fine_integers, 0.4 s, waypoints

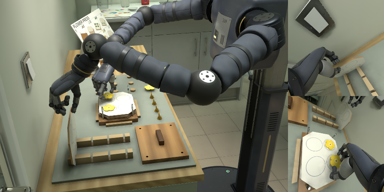R 574 -45 60, 0 0 -100, 61 79 0, 26, tips 16 19 107, 16 76 108, 6 43 69, -10 41 61, -21 40 55. L 702 251 182, 0 0 -100, -100 2 0, 14, tips 15 -33 124, 24 -62 125, 6 -61 125, -10 -40 66, -21 -39 60. Base. Camera 594 1087 635, -13 -88 -46, -99 17 -3
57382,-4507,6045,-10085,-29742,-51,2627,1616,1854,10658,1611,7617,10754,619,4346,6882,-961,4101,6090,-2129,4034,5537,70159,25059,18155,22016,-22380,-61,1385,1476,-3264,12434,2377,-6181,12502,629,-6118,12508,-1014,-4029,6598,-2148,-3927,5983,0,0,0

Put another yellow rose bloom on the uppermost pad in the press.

57247,-4514,4970,-10085,-29743,-44,1134,1606,2106,10582,1625,7281,10674,618,4346,6872,-968,4114,6062,-2099,4039,5546,70161,25056,18159,22014,-22378,-63,1433,1489,-3265,12434,2378,-6220,12551,626,-6105,12503,-1021,-4039,6566,-2099,-3938,5916,4,-1,-2
